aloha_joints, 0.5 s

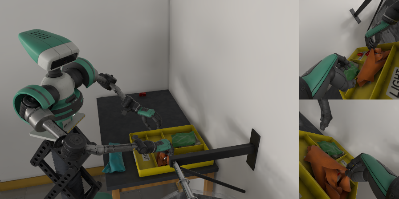R joints 69 22 -91 68 80 -10 -7, 606 58 80, 28 34 -90, 58 69 44, 0, tips 17 46 124, 22 58 126, 4 46 125, -13 47 122, -28 49 109. L joints 12 59 -34 127 1 -53 61, 483 205 132, 42 -2 -91, -91 6 -42, 41, tips 15 -19 124, 21 -75 125, 4 -74 125, -13 -75 122, -27 -77 109. Torso joints 346. Base. Camera 923 -1144 1069, -29 84 -47, 95 31 -3
[0.204, 1.022, -0.593, 2.218, 0.022, -0.921, 1.073, 0.42, 0.015, -0.019, 0.124, 0.021, -0.075, 0.125, 0.004, -0.074, 0.125, -0.013, -0.075, 0.122, -0.027, -0.077, 0.109, 1.196, 0.391, -1.594, 1.195, 1.391, -0.171, -0.123, 0.00, 0.017, 0.046, 0.124, 0.022, 0.058, 0.126, 0.004, 0.046, 0.125, -0.013, 0.047, 0.122, -0.028, 0.049, 0.109, 0.346, 0.000, 0.000, 0.000]

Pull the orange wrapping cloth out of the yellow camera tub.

[0.205, 1.022, -0.593, 2.219, 0.023, -0.923, 1.072, 0.42, 0.015, -0.019, 0.124, 0.020, -0.074, 0.126, 0.004, -0.074, 0.125, -0.013, -0.075, 0.122, -0.027, -0.077, 0.109, 1.215, 0.406, -1.561, 1.242, 1.295, -0.221, -0.023, 0.00, 0.016, 0.056, 0.120, 0.021, 0.049, 0.123, 0.005, 0.043, 0.124, -0.013, 0.048, 0.122, -0.028, 0.049, 0.109, 0.345, 0.000, 0.000, 0.000]
